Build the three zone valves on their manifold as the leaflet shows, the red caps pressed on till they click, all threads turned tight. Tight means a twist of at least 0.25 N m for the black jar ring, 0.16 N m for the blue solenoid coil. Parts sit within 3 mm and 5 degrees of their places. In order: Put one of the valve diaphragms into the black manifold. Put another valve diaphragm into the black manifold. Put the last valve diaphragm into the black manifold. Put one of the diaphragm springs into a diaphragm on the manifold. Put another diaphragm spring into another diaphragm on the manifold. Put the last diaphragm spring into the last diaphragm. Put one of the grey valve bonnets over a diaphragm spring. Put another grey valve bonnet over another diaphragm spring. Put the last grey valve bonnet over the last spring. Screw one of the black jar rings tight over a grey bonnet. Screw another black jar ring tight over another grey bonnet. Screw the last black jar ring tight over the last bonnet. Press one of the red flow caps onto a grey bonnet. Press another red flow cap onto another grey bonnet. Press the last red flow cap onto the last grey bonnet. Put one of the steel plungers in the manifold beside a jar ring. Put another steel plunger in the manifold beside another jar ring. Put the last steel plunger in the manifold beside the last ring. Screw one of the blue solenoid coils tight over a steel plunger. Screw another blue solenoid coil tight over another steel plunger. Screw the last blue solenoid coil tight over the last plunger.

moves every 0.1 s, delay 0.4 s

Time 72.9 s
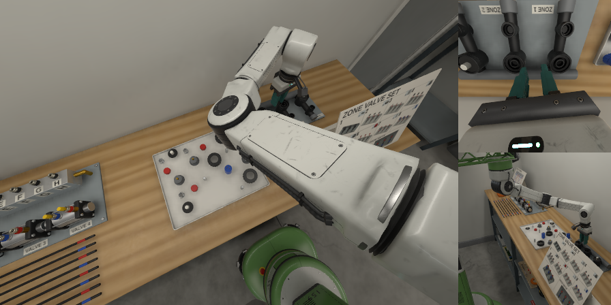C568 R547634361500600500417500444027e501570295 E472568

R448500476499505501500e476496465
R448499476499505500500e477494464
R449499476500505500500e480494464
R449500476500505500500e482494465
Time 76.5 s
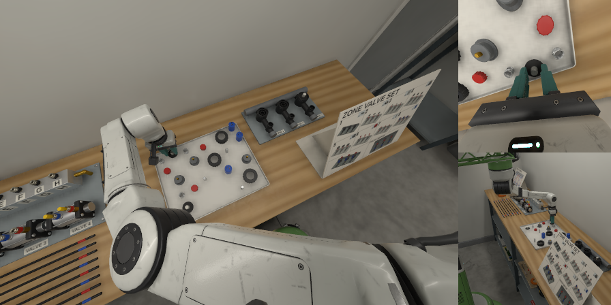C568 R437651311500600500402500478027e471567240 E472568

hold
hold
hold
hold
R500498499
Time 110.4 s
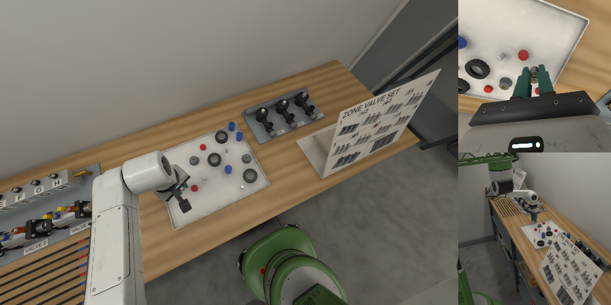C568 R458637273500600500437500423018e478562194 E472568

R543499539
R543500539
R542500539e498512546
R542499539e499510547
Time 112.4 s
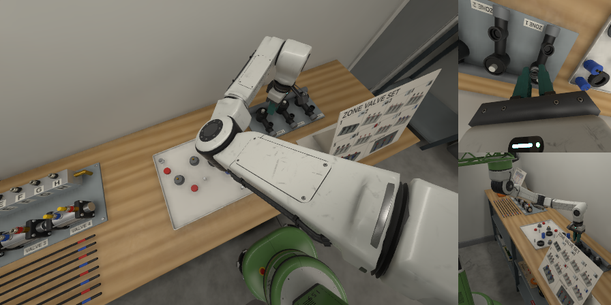C568 R546635353500600499437499423018e495575285 E472568

R506499507
hold
hold
hold
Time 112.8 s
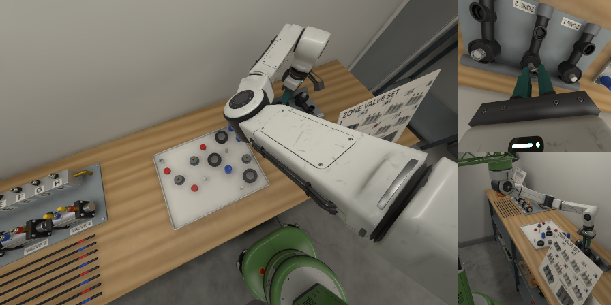C568 R561635366500600499437499423018e510572300 E472568

hold
hold
R499499500
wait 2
R500500500
hold
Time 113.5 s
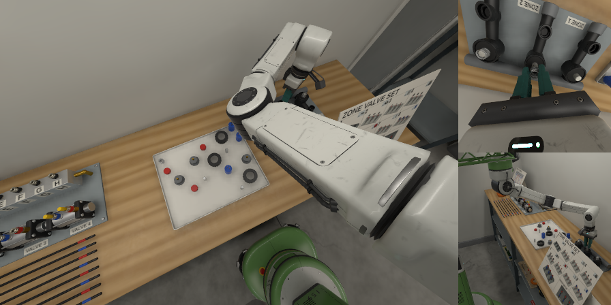C568 R562635367500600500437500423018e511571302 E472568

hold
R500505500
R500511499
R500514499
R500513500
R500510500
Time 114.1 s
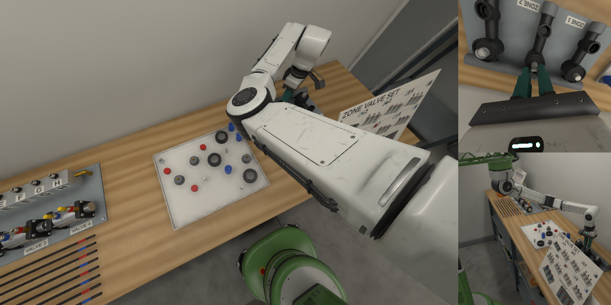C568 R561635367500600500437500423018e511571302 E472568

R500507500
hold
hold
hold
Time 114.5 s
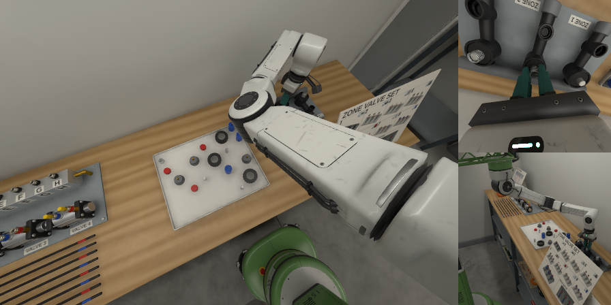C568 R561640367500600500437500423018e512573301 E472568

hold
hold
R501500499
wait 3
R500501500500500500512
hold
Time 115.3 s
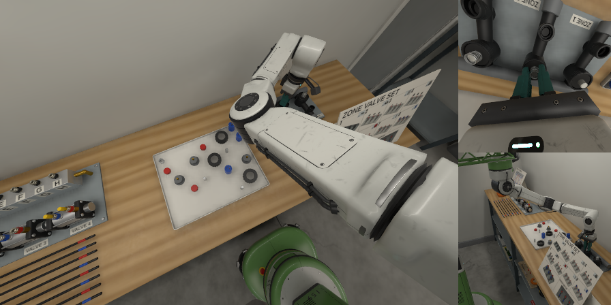C568 R561641367500600500437500423018e513574301 E472568

hold
hold
hold
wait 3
R499490499500499500503
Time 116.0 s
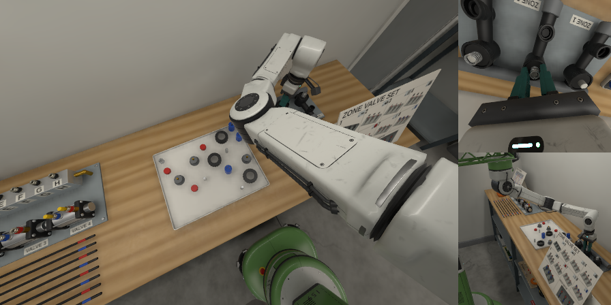C568 R561642367500600500437500423023e513574301 E472568

R495474497500498500500
R483469492500496500500e479490494
R465479483500493500500e468495481
R452492477500492500500e464503469
R448498474500492500500e465506464
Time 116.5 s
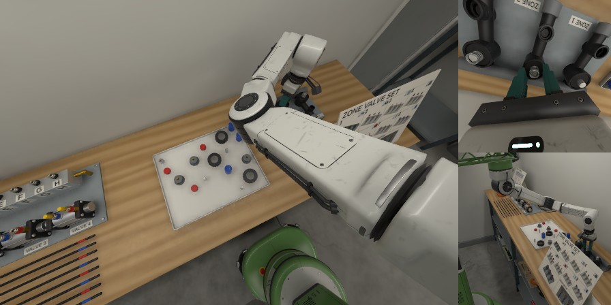C568 R561639367500600500437500422033e513574300 E472568

R448500474499491500500e468505462
R448500474499491500500e472504462
R448500474499491500500e474503461
R448500474500491500500e476502461
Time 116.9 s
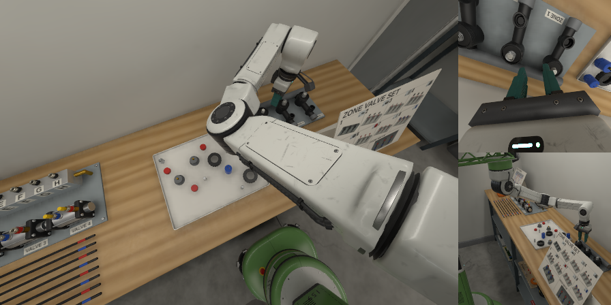C568 R546631360500600501445501416033e501572293 E472568

R448500474500491500500e479501461
R448499475499491500500e482500462
R448499475499491500500e484499464
R447500474500492500500e485497464
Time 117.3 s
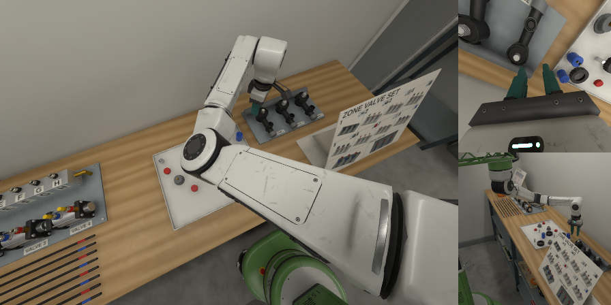C568 R524631349500600500457500410033e488574277 E472568

R447500474500492500500
R448500474499491500500
R448500475499491501500
R448499474500491501500e492494472
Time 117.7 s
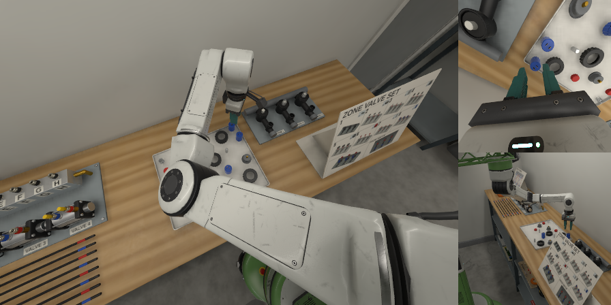C568 R502631339501600500469500405033e480574261 E472568

R447499474500491500500e492492474
R447500474500491500500e493492477
R448500475500491500500e495493480
R448501475500491500500e496494483
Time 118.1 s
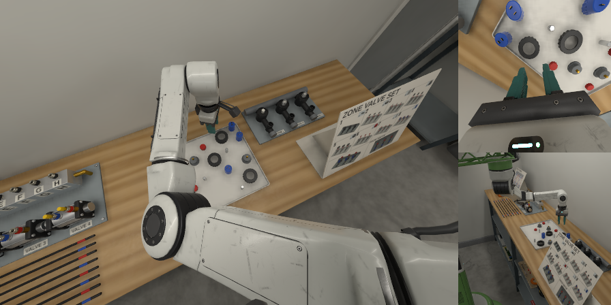C568 R480632328500600500481500402033e476573247 E472568

R448504474500491501500e496494486
R449507474500491501500e497495489
R450511475500491501500e498496495
R452519477500492500500e499498501
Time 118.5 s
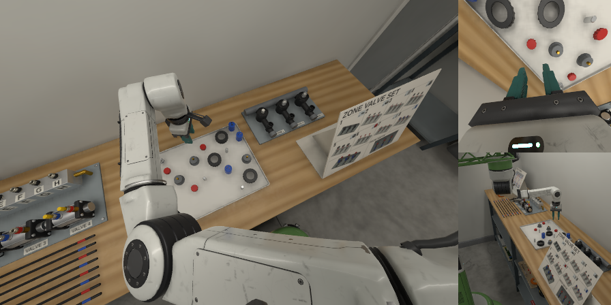C568 R458632317501600500494500400033e473570237 E472568

R460528481500493500500
R474535487500495501500
R487530494
R496516498500499501500
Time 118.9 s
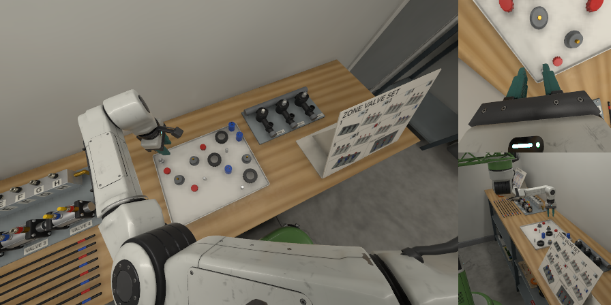C568 R436636307500600500507500400033e472568233 E472568

hold
hold
hold
hold
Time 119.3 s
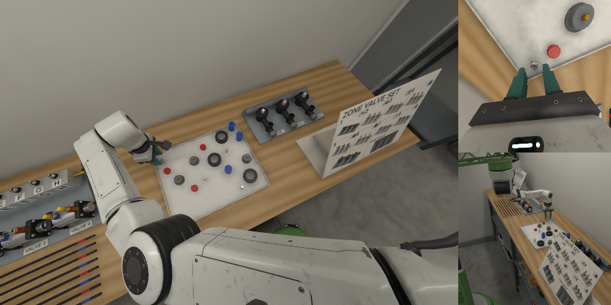C568 R426648302500600500513500401033e473570236 E472568

hold
R500499501
hold
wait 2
R500508500
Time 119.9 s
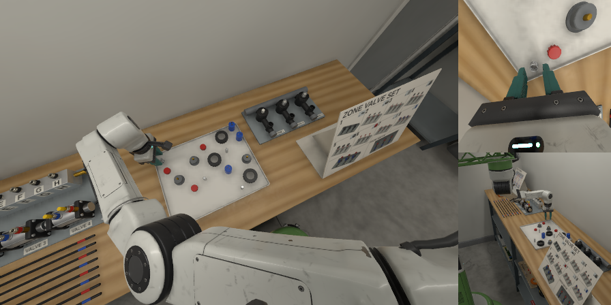C568 R427648302500600500513500401033e473571236 E472568

R500515500500499500500
R501517500
R500513500
R501508500
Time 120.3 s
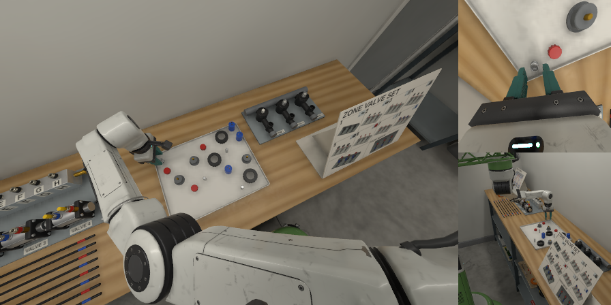C568 R426648302500600500513500401033e473571237 E472568

hold
hold
R500499500500500500466
hold
